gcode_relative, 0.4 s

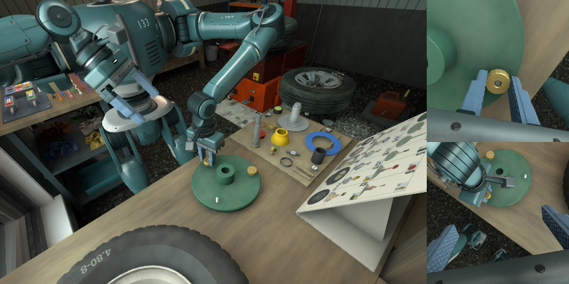R 328 -51 291, 33 43 -84, 78 -63 -1, 110. L 366 78 44, 0 0 -100, -95 -30 0, 29. Base. Camera 767 -158 526, -63 41 -66, 59 80 -6

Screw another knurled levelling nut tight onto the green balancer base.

T2 G91 G1 X-0.3 Y-0.3 Z-0.1 A0.1 B0.2 C0.2 S38.7
